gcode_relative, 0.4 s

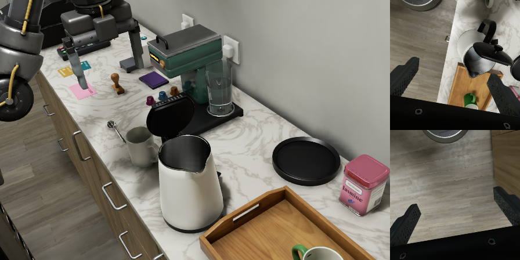R 387 11 1268, 0 0 -100, 0 100 0, 110. L 289 443 1315, 1 0 -100, 0 100 0, 103. Camera 923 264 1649, -70 38 -61, 53 84 -9

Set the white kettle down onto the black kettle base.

T1 G91 G1 X0.1 Y0.3 Z-0.1
T2 G91 G1 X-46.3 Y46.0 Z-41.1 A-0.1 B-6.4 C-1.2 S91.0
